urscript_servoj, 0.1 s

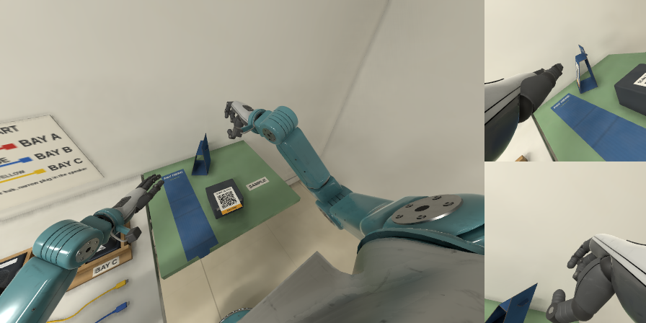R joints 30 32 -7 126 17 -71 47, 566 -264 310, 60 27 -76, 80 -30 52, 26, tips 16 18 106, 16 75 107, 6 43 74. L joints 37 26 -45 111 30 -57 37, 506 28 139, 12 -39 -91, -89 36 -27, 30, tips 55 -104 74, 27 -143 96, 4 -153 102. Torso joints 331. Base. Camera 130 -45 592, 62 -40 -68, -54 -84 0
servoj([0.5150, 0.5539, -0.1148, 2.2055, 0.2966, -1.2350, 0.8270]) # right
rq_move(186) # right
set_thumb([0.016, 0.018, 0.106]) # right
set_index([0.016, 0.075, 0.107]) # right
set_middle([0.006, 0.043, 0.074]) # right
servoj([0.6507, 0.4618, -0.7811, 1.9339, 0.5162, -0.9992, 0.6472]) # left
rq_move(176) # left
set_thumb([0.055, -0.104, 0.074]) # left
set_index([0.027, -0.143, 0.096]) # left
set_middle([0.004, -0.153, 0.102]) # left
set_torso([0.331])
set_base([0.000, 0.000, 0.0000])

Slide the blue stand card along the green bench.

servoj([0.6288, 0.4606, -0.3593, 2.1258, 0.1180, -1.3590, 0.7784]) # right
rq_move(183) # right
set_thumb([0.016, 0.017, 0.106]) # right
set_index([0.016, 0.076, 0.107]) # right
servoj([0.6920, 0.3907, -0.9169, 1.8213, 0.3661, -1.0821, 0.5627]) # left
rq_move(177) # left
set_index([0.027, -0.144, 0.097]) # left
set_middle([0.004, -0.154, 0.102]) # left
set_base([0.000, 0.000, 0.0001])
